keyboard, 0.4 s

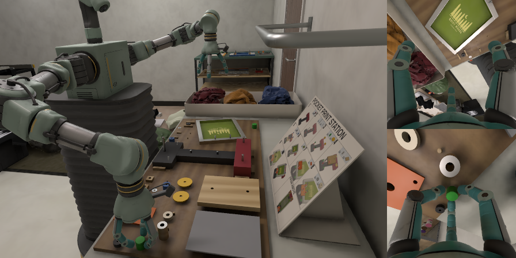R -160 485 458, 0 100 0, -10 0 -99, 30, tips 0 -23 147, 20 11 147, -20 12 147. L 77 220 1237, 0 100 0, -20 0 -98, 142, tips 0 82 147, 71 -41 147, -71 -41 147. Base. Camera 521, -2 39 92, 100 6 0

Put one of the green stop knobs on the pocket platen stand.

R> x23 thumb 0 6 0 index -3 -2 -1 middle 2 -1 -1
